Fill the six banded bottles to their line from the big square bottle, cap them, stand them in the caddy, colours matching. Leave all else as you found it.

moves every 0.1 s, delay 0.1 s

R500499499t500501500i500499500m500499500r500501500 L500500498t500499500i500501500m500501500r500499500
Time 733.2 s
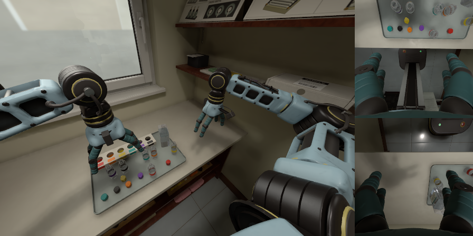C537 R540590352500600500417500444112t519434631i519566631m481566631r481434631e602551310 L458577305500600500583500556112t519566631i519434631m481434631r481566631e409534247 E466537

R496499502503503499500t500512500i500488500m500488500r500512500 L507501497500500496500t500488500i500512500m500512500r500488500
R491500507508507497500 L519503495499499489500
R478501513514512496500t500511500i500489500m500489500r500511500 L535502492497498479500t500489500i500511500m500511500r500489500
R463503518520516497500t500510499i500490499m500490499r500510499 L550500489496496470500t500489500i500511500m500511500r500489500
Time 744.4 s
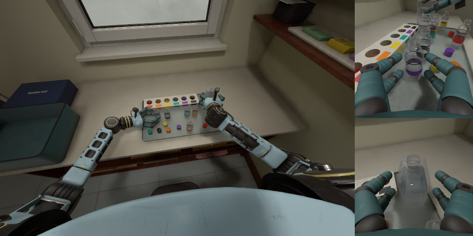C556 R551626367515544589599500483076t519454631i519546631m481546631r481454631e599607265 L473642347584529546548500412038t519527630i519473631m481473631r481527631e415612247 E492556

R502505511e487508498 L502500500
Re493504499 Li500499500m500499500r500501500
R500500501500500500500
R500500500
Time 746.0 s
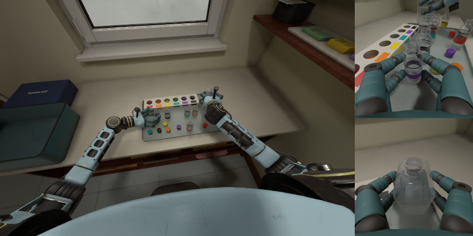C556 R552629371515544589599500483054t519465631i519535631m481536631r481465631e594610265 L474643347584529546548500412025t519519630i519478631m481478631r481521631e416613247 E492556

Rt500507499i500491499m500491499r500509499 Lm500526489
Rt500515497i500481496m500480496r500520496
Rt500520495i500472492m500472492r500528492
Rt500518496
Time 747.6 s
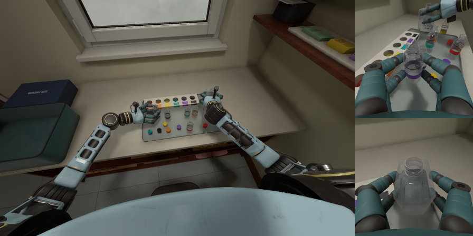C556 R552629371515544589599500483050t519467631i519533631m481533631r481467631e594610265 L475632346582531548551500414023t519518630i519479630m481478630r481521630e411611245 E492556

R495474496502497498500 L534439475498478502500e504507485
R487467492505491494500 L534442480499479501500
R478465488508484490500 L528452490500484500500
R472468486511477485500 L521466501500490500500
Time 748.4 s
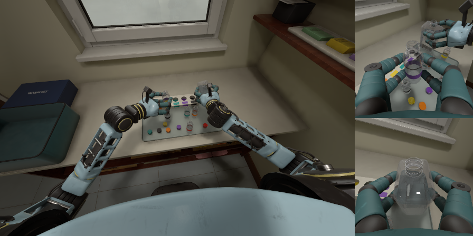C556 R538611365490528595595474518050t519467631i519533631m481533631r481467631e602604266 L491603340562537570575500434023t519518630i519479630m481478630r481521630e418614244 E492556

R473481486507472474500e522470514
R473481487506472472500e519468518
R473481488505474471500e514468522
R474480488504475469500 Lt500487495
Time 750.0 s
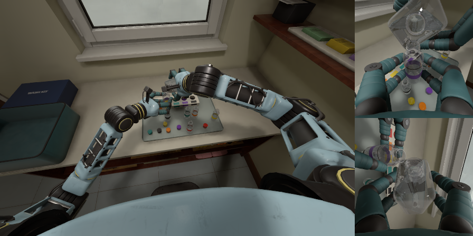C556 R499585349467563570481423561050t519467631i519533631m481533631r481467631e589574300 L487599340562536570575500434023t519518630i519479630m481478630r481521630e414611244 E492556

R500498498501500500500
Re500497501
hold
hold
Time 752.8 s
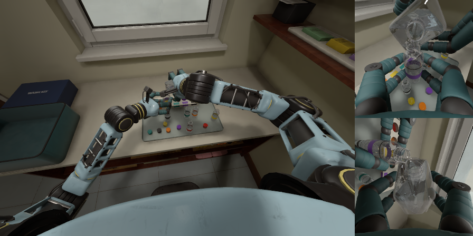C556 R499586349473560575473420554050t519467631i519533631m481533631r481467631e587573301 L487599340562536570575500434023t519519630i519480630m481478630r481521630e414611244 E492556

hold
hold
hold
hold
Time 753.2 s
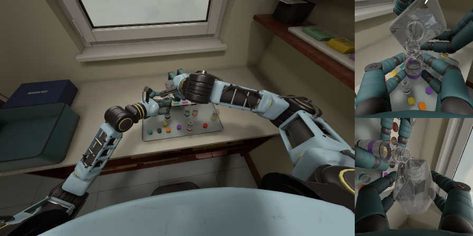C556 R499586349473560576473420553050t519467631i519533631m481533631r481467631e587573301 L487599340562536570575500434023t519518630i519480630m481478630r481521631e414611244 E492556

hold
R500498499501500499500
hold
hold
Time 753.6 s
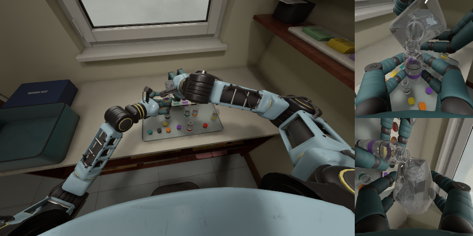C556 R499586349473559576473420553050t519467631i519533631m481533631r481467631e587573301 L487599340562536570575500434023t519518630i519480630m481478630r481521631e414611244 E492556

hold
hold
hold
hold
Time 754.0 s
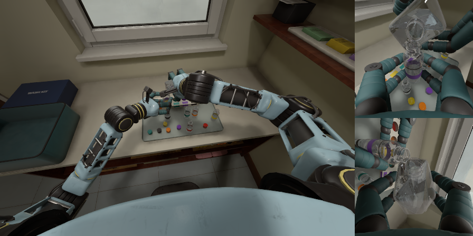C556 R499586349473559576473420553050t519467631i519533631m481533631r481467631e587573301 L487599340562536570575500434023t519518630i519480630m481478630r481521631e414611244 E492556

hold
hold
hold
hold
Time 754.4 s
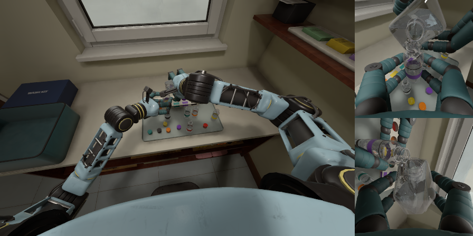C556 R499586349473559576473420553050t519467631i519533631m481533631r481467631e587573301 L487599340562536570575500434023t519518630i519480630m481478630r481521631e414611244 E492556

hold
hold
hold
R500498498502500499500
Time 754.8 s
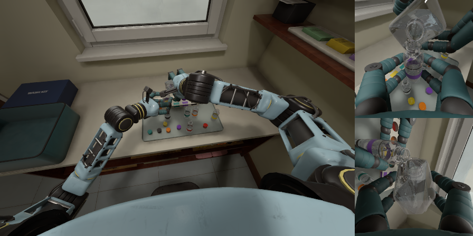C556 R499586349473559576473420553050t519467631i519533631m481533631r481467631e587573301 L487599340562536570575500434023t519518630i519480630m481478630r481521631e414611244 E492556

hold
hold
R500498499501500499500
hold
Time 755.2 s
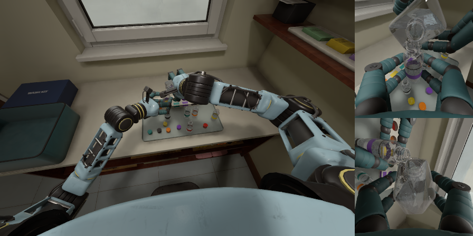C556 R499585349473559577472419552050t519467631i519533631m481533631r481467631e587573301 L487599340562536570575500434023t519518630i519480630m481478630r481521631e414611244 E492556

hold
R500498498
hold
hold
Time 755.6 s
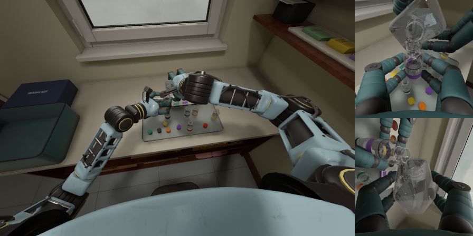C556 R499585349474559577472419552050t519467631i519533631m481533631r481467631e587573301 L487599340562536570575500434023t519518630i519480630m481478630r481521631e414611244 E492556

hold
hold
hold
hold
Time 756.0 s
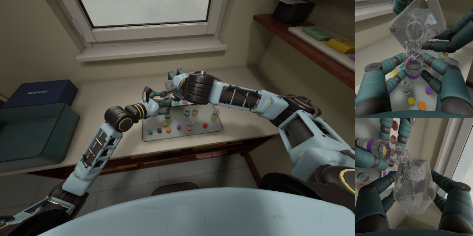C556 R499585349474559577472419552050t519467631i519533631m481533631r481467631e587573301 L487599340562536570575500434023t519518630i519480630m481478630r481521631e414611244 E492556

hold
hold
hold
hold
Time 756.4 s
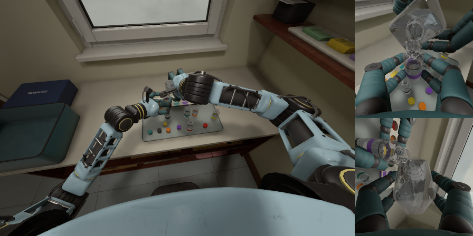C556 R499585349474559577472419552050t519467631i519533631m481533631r481467631e587573301 L487599340562536570575500434023t519518630i519480630m481478630r481521631e414611244 E492556

hold
R500498498501500499500
hold
hold
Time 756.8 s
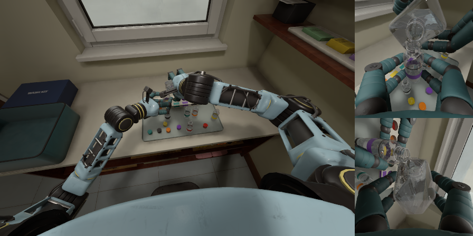C556 R499585349474559577471419552050t519467631i519533631m481533631r481467631e587573301 L487599340562536570575500434023t519518630i519480630m481478630r481521631e414611244 E492556

hold
hold
R500498498501500499500
hold
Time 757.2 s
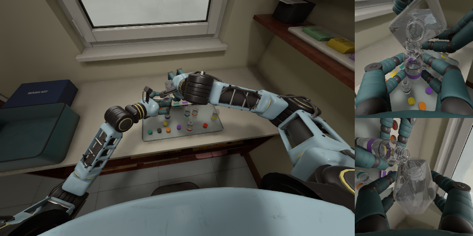C556 R499585349474559577471419552050t519467631i519533631m481533631r481467631e587573301 L487599340562536570575500434023t519518630i519480630m481478630r481521631e414611244 E492556

hold
hold
R500498499501500500500
hold
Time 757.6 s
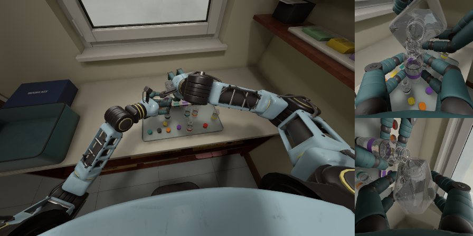C556 R499585349474558577471419551050t519467631i519533631m481533631r481467631e586573301 L487599340562536570575500434023t519518630i519480630m481478630r481521631e414611244 E492556

hold
hold
hold
hold
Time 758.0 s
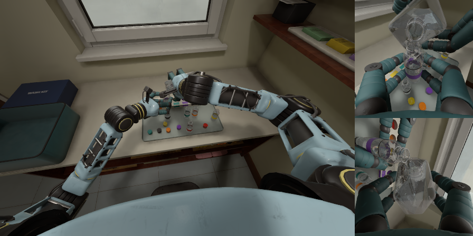C556 R499585349474558577471419551050t519467631i519533631m481533631r481467631e586573301 L487599340562536570575500434023t519518630i519480630m481478630r481521631e414611244 E492556

hold
hold
hold
hold
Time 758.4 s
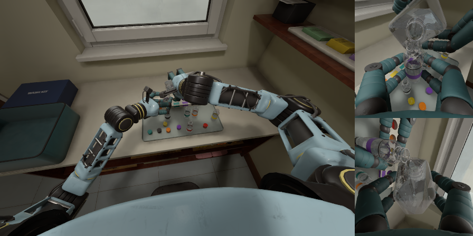C556 R499585349474558577471419551050t519467631i519533631m481533631r481467631e586573301 L487599340562536570575500434023t519518630i519480630m481478630r481521631e414611244 E492556

R500498498501500499500
hold
hold
R500498498501500499500
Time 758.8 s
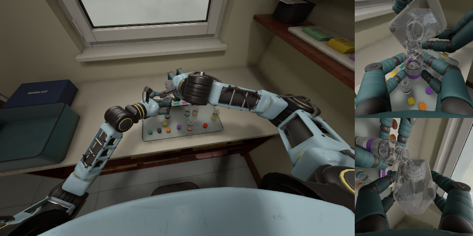C556 R499585349475558577470419551050t519467631i519533631m481533631r481467631e586573301 L487599340562536570575500434023t519518630i519480630m481478630r481521631e414611244 E492556

hold
hold
hold
hold
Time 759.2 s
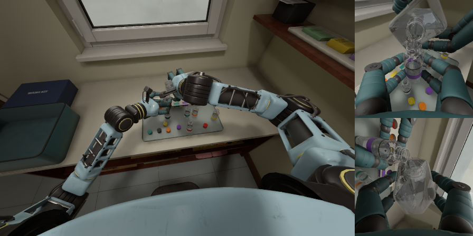C556 R499585349475558578470419551050t519467631i519533631m481533631r481467631e586573302 L487599340562536570575500434023t519518630i519480630m481478630r481521631e414611244 E492556

hold
hold
hold
hold
